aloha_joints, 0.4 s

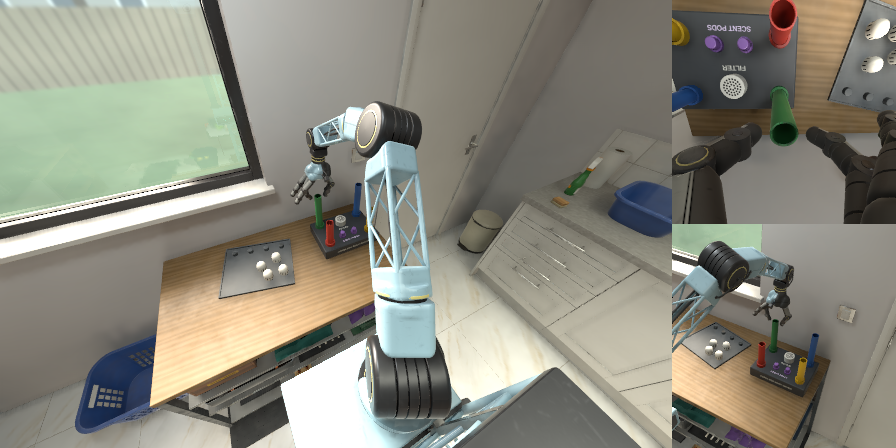R joints 26 47 26 74 -17 62 -88, 854 -139 285, 1 7 -100, 4 100 7, 54, tips 0 -39 175, 30 113 166, 0 38 178, -30 116 164. Torso joints 583. Base. Camera 14 167 939, 65 -31 -69, -43 -90 0
[0.456, 0.824, 0.452, 1.296, -0.294, 1.090, -1.533, 0.35, 0.000, -0.039, 0.175, 0.030, 0.113, 0.166, 0.000, 0.038, 0.178, -0.030, 0.116, 0.164, 0.583, 0.000, 0.000, 0.000]

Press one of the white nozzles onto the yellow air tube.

[0.434, 0.738, 0.482, 1.365, -0.281, 1.109, -1.472, 0.36, 0.000, -0.040, 0.176, 0.030, 0.124, 0.157, 0.000, 0.039, 0.178, -0.030, 0.124, 0.157, 0.582, 0.000, 0.000, 0.000]
